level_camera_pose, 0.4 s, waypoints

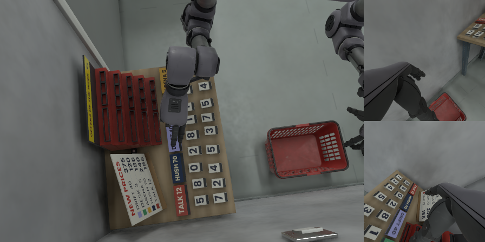R -19 859 201, -13 99 2, -2 2 -100, 96, tips 15 -6 124, 27 117 119, 5 128 120, -10 34 103, -26 37 101. L 549 914 185, -6 98 18, 3 -18 98, 96, tips 15 12 123, 26 -105 124, 5 -106 125, -16 -106 122, -40 -102 103. Base. Camera 1101, 0 98 22, 100 0 0
R495715300487599502498502400096t500500500i500500500m500500500r500500500l500500500 L637729296494598518503482598096t500500500i500500500m500500500r500500500l500500500 B500500500

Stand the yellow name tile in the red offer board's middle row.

R491735324486599509506510401096i501506497m500499500r500491487l501494494
